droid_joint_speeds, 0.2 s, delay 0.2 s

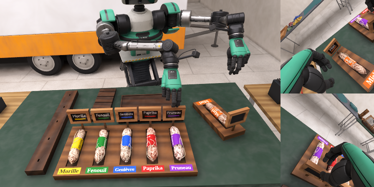R joints 96 7 -80 53 49 -80 63, 698 -34 992, 1 -1 -100, 96 -29 1, 24, tips 15 28 125, 23 67 126, 6 66 125, -10 41 66, -21 39 59. L joints 98 55 -75 84 80 -69 15, 630 268 1049, 1 0 -100, -96 27 -1, 23, tips 15 -28 124, 24 -66 125, 6 -66 125, -10 -40 66, -22 -39 60. Torso joints 233. Base. Camera 1283 -312 1485, -80 18 -57, 26 96 -5

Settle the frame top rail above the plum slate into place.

[-0.06, 0.05, 0.05, 0.00, 0.09, 0.02, -0.12, 0.75, 0.000, 0.000, 0.000, 0.000, 0.000, 0.000, 0.000, 0.000, 0.000, 0.000, 0.000, 0.000, 0.000, 0.000, 0.000, 0.00, -0.01, 0.00, 0.00, 0.00, 0.00, 0.01, 0.76, 0.000, 0.000, 0.000, 0.000, 0.000, 0.000, 0.000, 0.000, 0.000, 0.000, 0.000, 0.000, 0.000, 0.000, 0.000, 0.000, 0.000, 0.000, 0.00]
